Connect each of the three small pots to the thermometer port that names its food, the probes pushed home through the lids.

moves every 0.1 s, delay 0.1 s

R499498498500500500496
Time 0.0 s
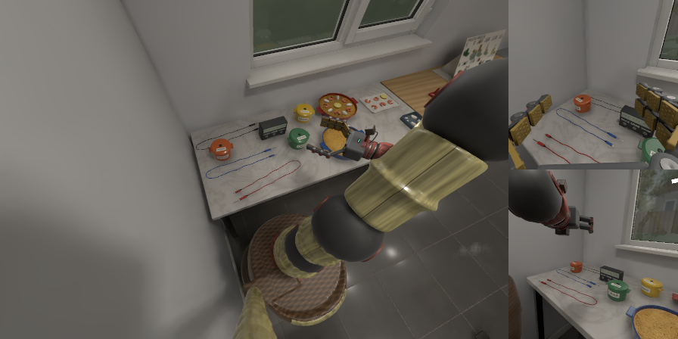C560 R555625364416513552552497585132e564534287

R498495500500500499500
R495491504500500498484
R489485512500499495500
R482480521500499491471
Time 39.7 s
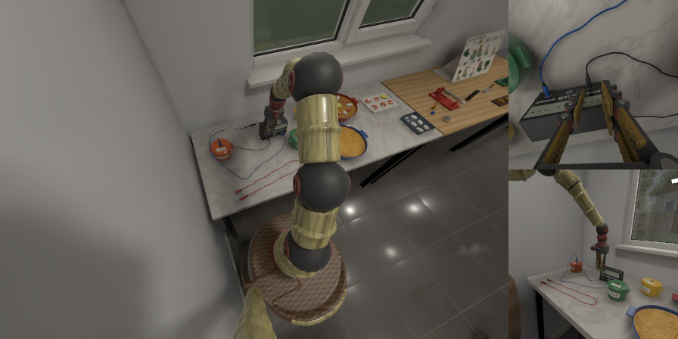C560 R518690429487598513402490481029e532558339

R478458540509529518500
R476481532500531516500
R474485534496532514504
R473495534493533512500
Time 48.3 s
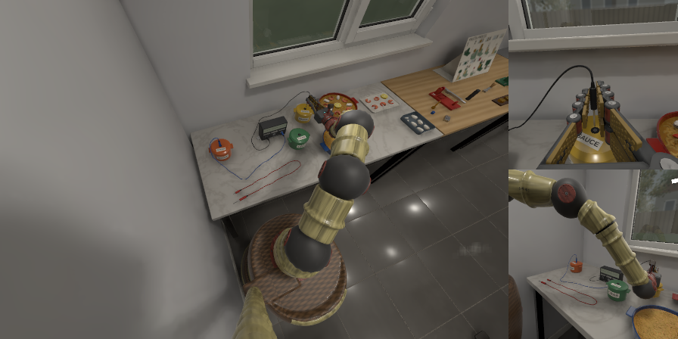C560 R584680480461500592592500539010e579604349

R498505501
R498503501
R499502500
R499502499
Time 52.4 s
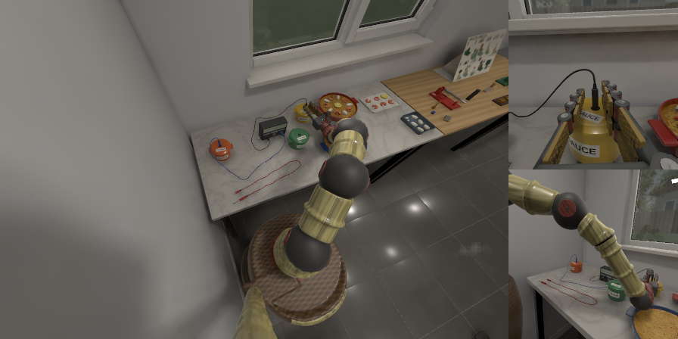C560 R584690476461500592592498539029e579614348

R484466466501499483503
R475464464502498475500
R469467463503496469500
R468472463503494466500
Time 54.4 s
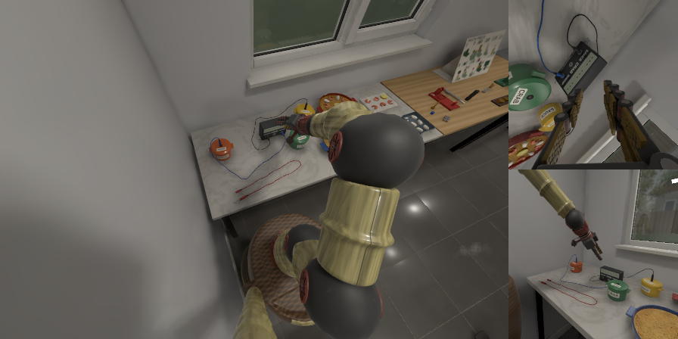C560 R533662411471568568418446519036e541550286

R476499471499474473500
R476501471498473474500
R475501470498471475500
R475502470497470476500
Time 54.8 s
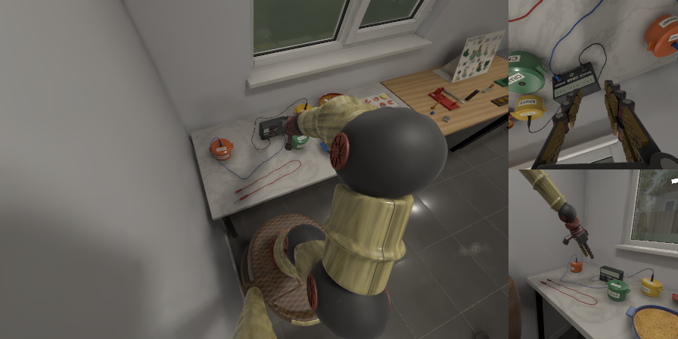C560 R523663400476579556403481485039e538543280

R475503470497470478500
R475504470496469479500
R475505470496468480500
R475506469495467481500
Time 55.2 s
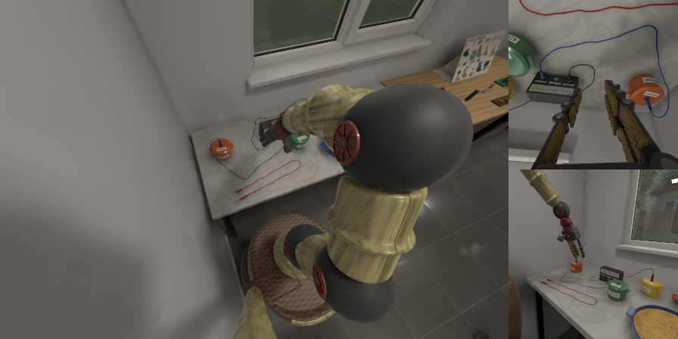C560 R514665389480587545414506450039e535535279

R475507468495467482500
R474509468495467484500
R474511468494466485500
R473513467493466486500
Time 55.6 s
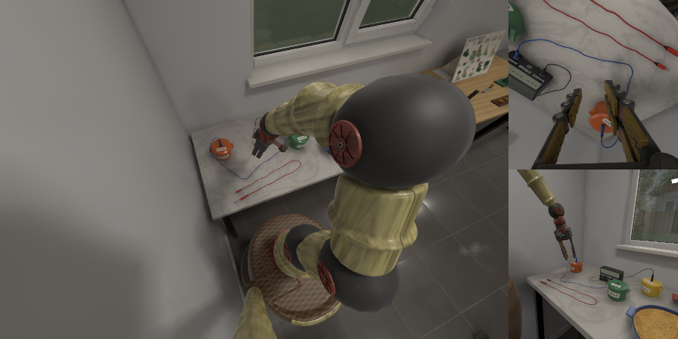C560 R502669374487595530455521413039e533533279

R473515467492465488500
R472520466492465490500
R472524465491465491500
R474529466491466492500
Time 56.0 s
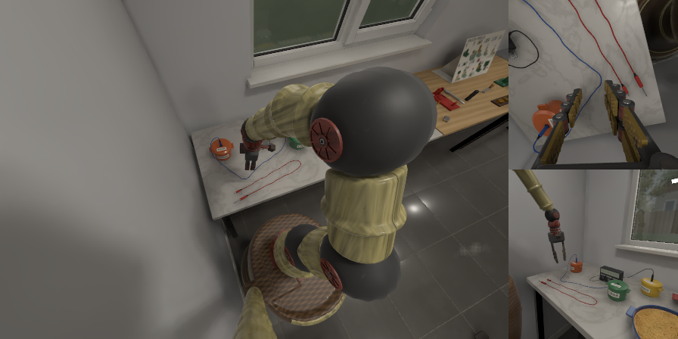C560 R491677360494599515506515401039e529534283

R475534469491468494500
R479538474493475496500
R484538479495482498500
R491534485497489499500
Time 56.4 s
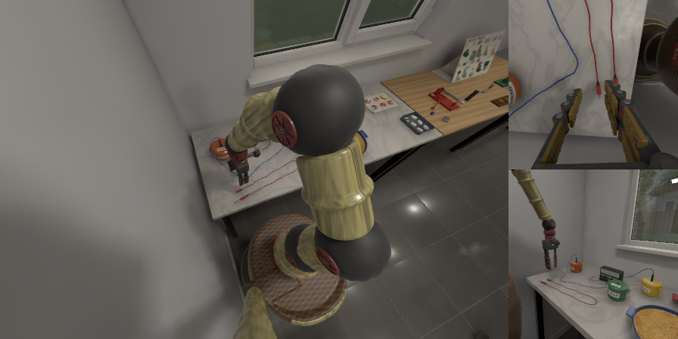C560 R482689350500600503543503410039e519539292

R495527491498495500500
R498518495
R499510498
hold
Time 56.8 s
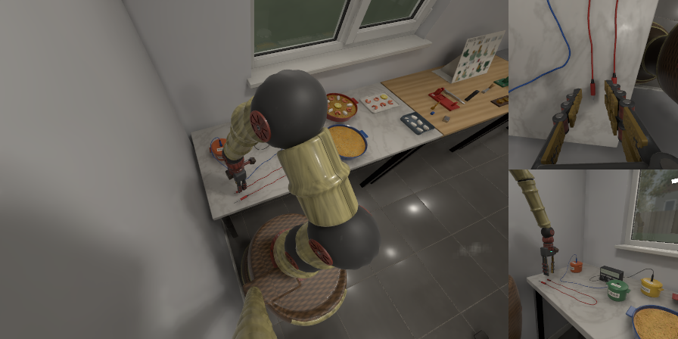C560 R479702345501600500552499415039e512544299

R501500499500500501500
hold
hold
hold
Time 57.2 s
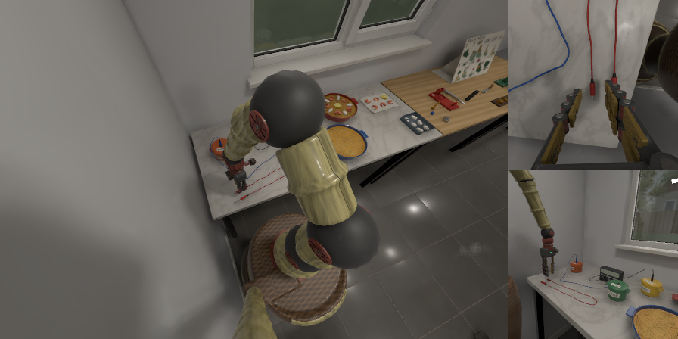C560 R479703345500600500552500415039e511545300

hold
hold
R502499501
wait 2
R501498499
hold
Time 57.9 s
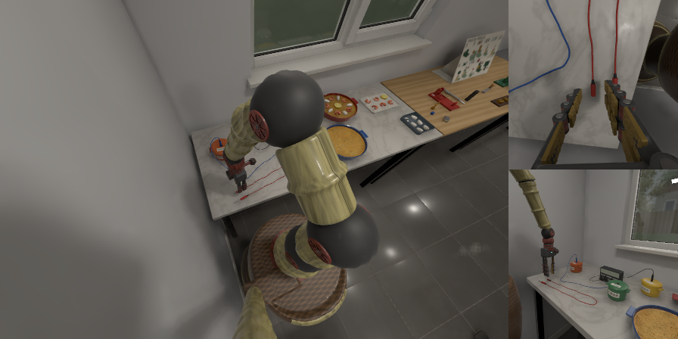C560 R479703345500600500552500415039e511545301

R501501499500500500485
R502506500
R502513500
R501521500
R501524499
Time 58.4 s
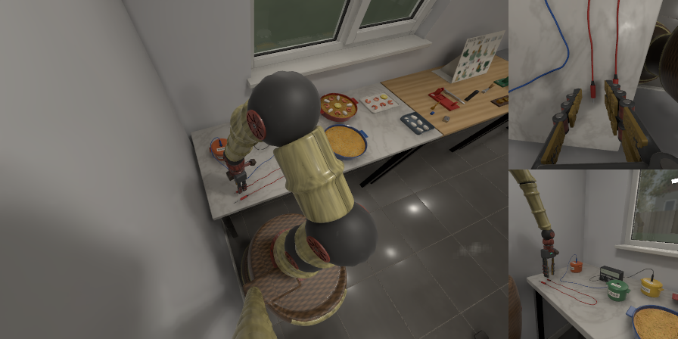C560 R479706346500600500552500415039e510546303

R501521499
R501514499501500501500
R501507499
R502503499
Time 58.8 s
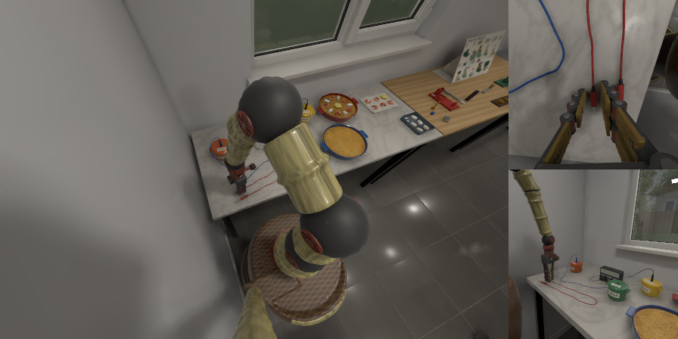C560 R479715345500600500552500415024e506552308

hold
hold
hold
R502500499500500500490
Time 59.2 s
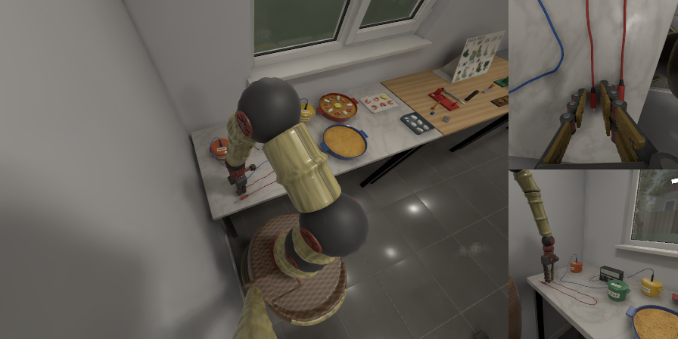C560 R479716346500600500552500415024e506552309

R502500499500500500490
R502500499500500500490
hold
R501500500500500500479
R501499500
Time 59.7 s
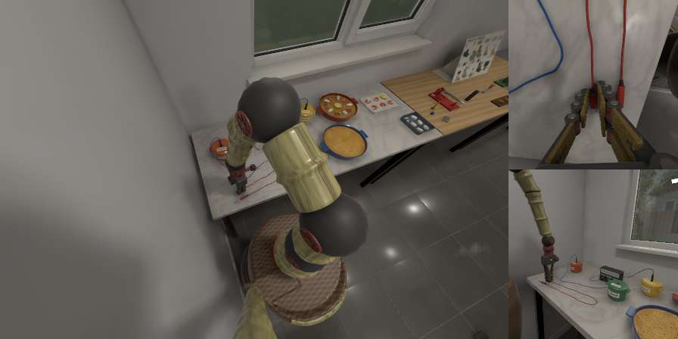C560 R479716345500600500552500415013e506552309

hold
hold
hold
hold
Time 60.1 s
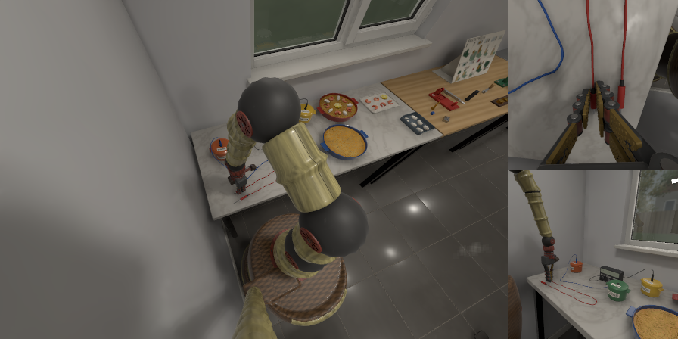C560 R479716345500600500552500415009e506553309

R501496499
R501492499
R501484499
R502475499
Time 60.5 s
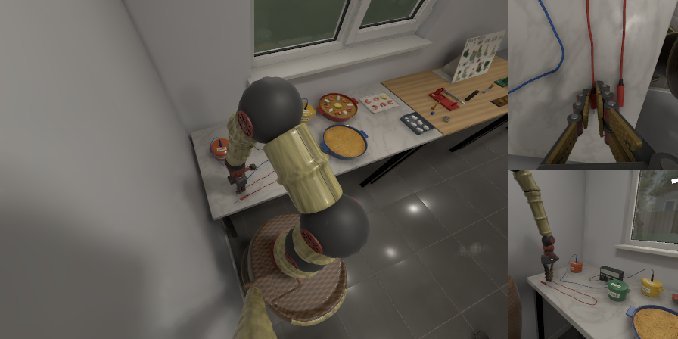C560 R479715345500600500552500415009e506552308

R501469500
R501467500
R501473500
R501480501
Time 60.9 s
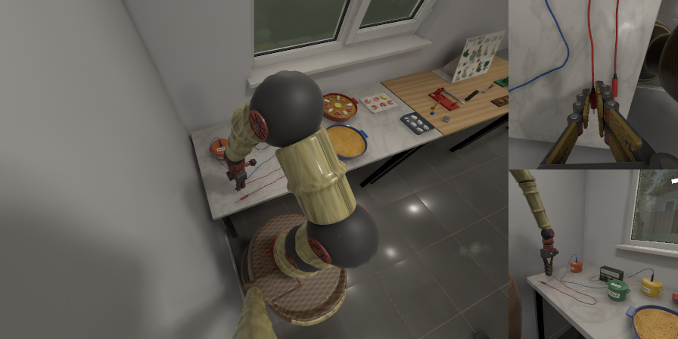C560 R479703345500600500552501415009e511545301

R501489500
R501494500
hold
hold
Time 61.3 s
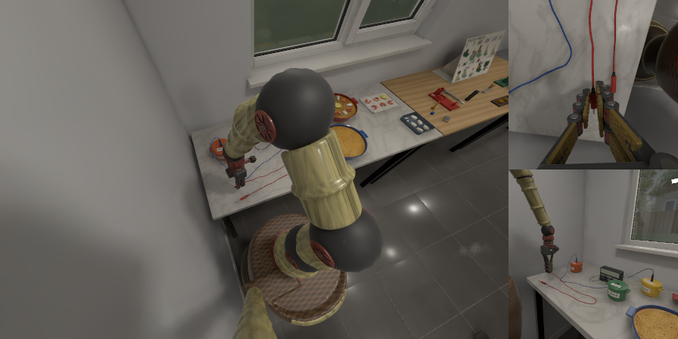C560 R479699345500600500552500415009e514543298

hold
R504495504501502502500
R507491510501504505500
R512486519500508510500
R516484528500512516500
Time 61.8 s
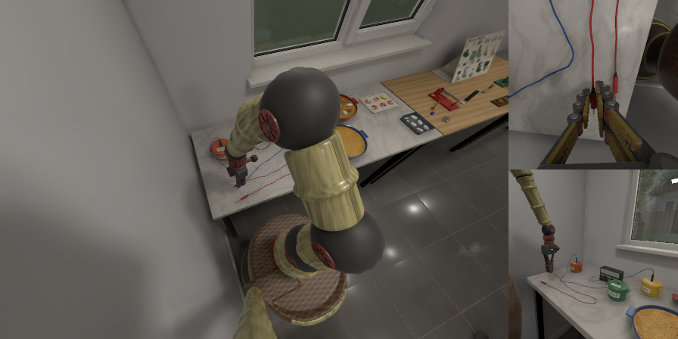C560 R480697348497600501550502413009e516542297

R519483536500516522500
R520485541500520525500
R519488544499524525500
R519490547498526523500
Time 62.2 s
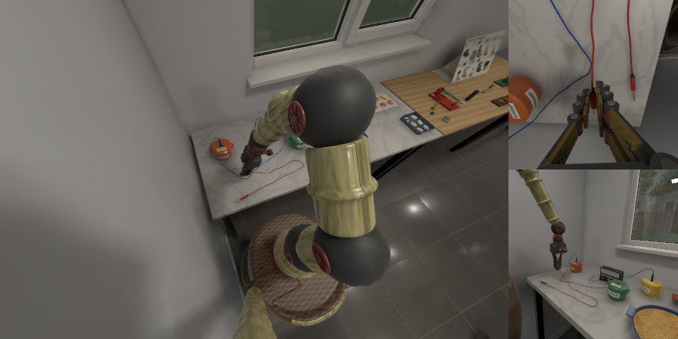C560 R487691362469595503527512405009e527543298

R522493550496529518500
R526496552493532512500
R530499552490534507500
R534500551489535505500e511510527
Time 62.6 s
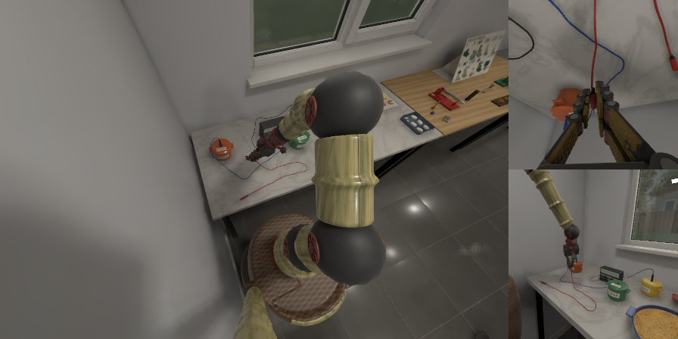C560 R495689382448584515484508402009e535549307

R538503549488534502500e510510527
R540505544487532499500
R538507539487528494500
R535509534486525489500
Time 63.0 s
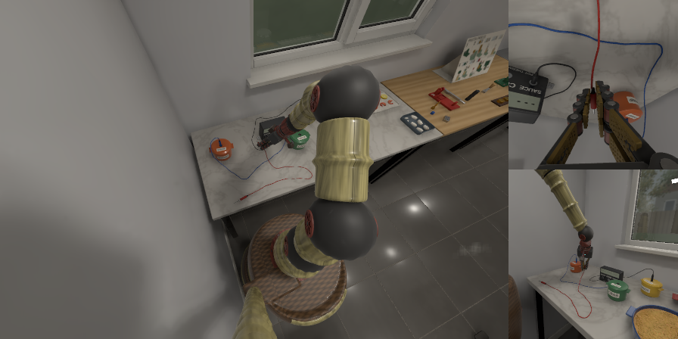C560 R509690401452585523445492417009e540552317

R531511530486521485500
R529513527485519482500
R528519525486518481500
R528523525487517482500
